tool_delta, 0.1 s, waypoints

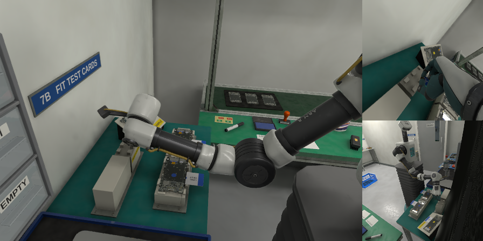R -155 486 668, -17 98 5, -22 -8 97, 0, tips 17 35 106, 19 55 108, 7 44 70, -10 40 62, -21 40 56. Base. Camera 594, 2 51 86, 100 -4 0

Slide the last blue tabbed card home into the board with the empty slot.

R469478492507505454501t500502499i500499498m500500501r500500501l500500500 B499500500
